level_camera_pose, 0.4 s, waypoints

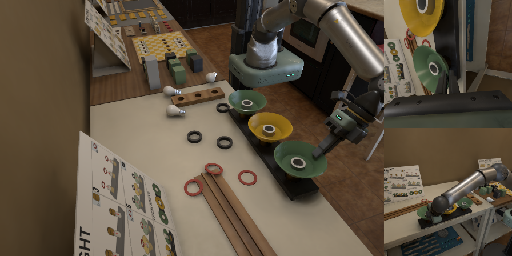R 328 510 473, -56 81 -18, 77 59 24, 4. Base. Camera 1424, -2 65 76, 100 3 0
R582627368444581482577559524004 B500500500

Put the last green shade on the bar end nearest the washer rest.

R582629368443580482576560524000 B499500500
